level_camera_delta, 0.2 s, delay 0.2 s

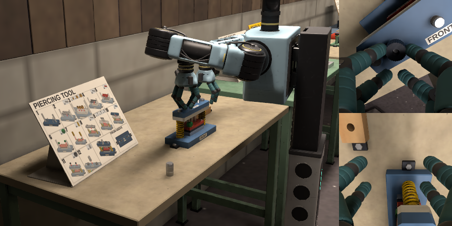R 151 545 1936, 0 100 0, 85 0 -53, 66, tips 19 -41 131, 19 41 131, -19 41 131, -19 -41 131. L 61 506 1709, 1 100 -1, 92 0 39, 20, tips 19 18 131, 19 -18 131, -19 -11 129, -19 11 129. Base. Camera 665, 0 30 95, 100 1 0

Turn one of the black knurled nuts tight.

R500500500500500500501i500501500m500500500r500500500 L497500499500520500485t500492498i500512496m500505498r500496498 B500500500
